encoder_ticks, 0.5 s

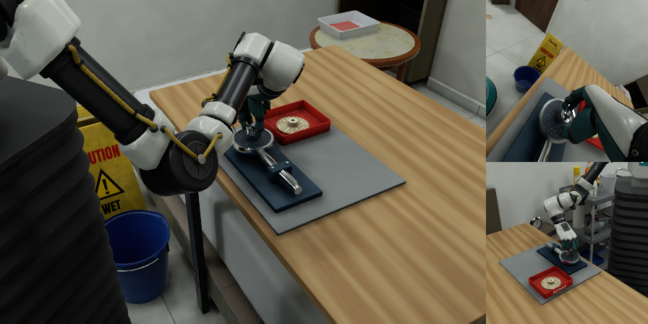R joints 12 32 98 59 -83 -46, 456 -318 92, -1 -1 -100, 61 80 -1, 34, tips 15 22 124, 24 71 125, 6 71 125, -10 41 66, -21 39 59. Torso joints 442. Base. Camera -399 -722 696, 72 36 -60, 44 -90 -2
2184,2408,3158,2719,1100,1526,34,15,22,124,24,71,125,6,71,125,-10,41,66,-21,39,59,442,0,0,2048

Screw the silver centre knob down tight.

2382,2340,2912,2757,791,1027,22,15,29,124,23,65,125,6,66,125,-10,40,66,-21,39,58,442,0,0,2048
